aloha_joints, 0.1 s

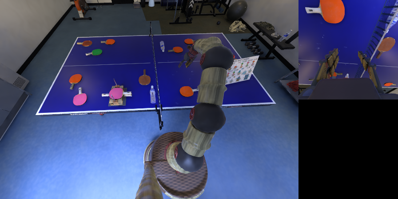R joints 17 36 20 63 11 45 147, 816 -196 335, 31 5 -95, -17 99 0, 68. Torso joints 324. Base. Head -3 60. Camera 48 182 1039, 49 -2 -87, -5 -100 0
[0.292, 0.629, 0.344, 1.100, 0.198, 0.785, 2.559, 0.51, 0.324, 0.000, 0.000, 0.000, -0.050, 1.052]

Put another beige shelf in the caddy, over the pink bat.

[0.287, 0.625, 0.345, 1.104, 0.194, 0.782, 2.565, 0.51, 0.324, 0.000, -0.034, 0.000, -0.050, 1.052]
